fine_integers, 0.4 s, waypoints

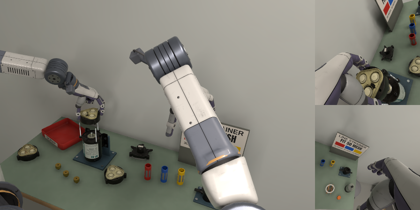R 514 -216 473, 0 0 -100, 100 0 0, 96, tips 15 -12 123, 21 106 124, 4 106 125, -13 107 122, -28 104 102. L 578 273 235, 0 0 -100, -95 32 0, 74, tips 15 -1 125, 24 -90 125, 6 -90 125, -10 -42 56, -22 -42 51. Camera 13 -544 875, 66 55 -52, 67 -74 6
51390,-21589,47334,22201,22218,-15,9600,1494,-1203,12307,2111,10563,12425,395,10632,12533,-1254,10667,12163,-2813,10435,10223,57807,27269,23550,-18342,25493,45,7373,1545,-113,12467,2368,-8957,12534,634,-9016,12518,-1038,-4238,5581,-2209,-4171,5074

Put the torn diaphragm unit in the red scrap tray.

51351,-21574,47353,22199,22216,-11,9600,1492,-1200,12307,2112,10562,12425,393,10631,12533,-1256,10666,12164,-2815,10435,10224,54696,36989,24393,-15516,27285,69,5873,1636,-2430,12456,2282,-7852,12522,634,-7890,12409,-1012,-4224,5602,-2144,-4184,5143
